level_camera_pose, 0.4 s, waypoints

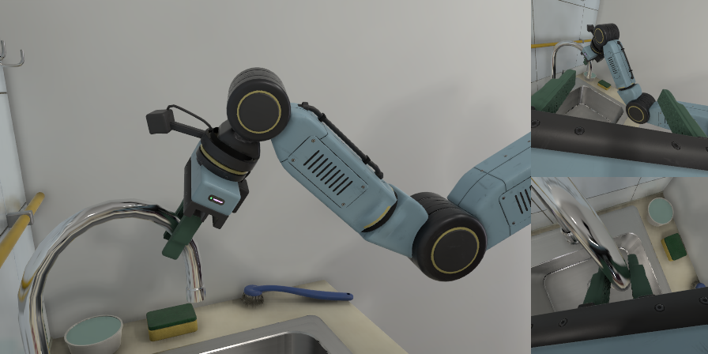R -126 189 507, -56 81 17, -14 -29 95, 24. L 262 11 264, -69 7 72, 72 -10 69, 110. Camera 480, -1 22 98, 100 5 0
R468547377444581517486471595024 L565503316431507572572490569110

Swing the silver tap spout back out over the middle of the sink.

R473547367449581528506470595000
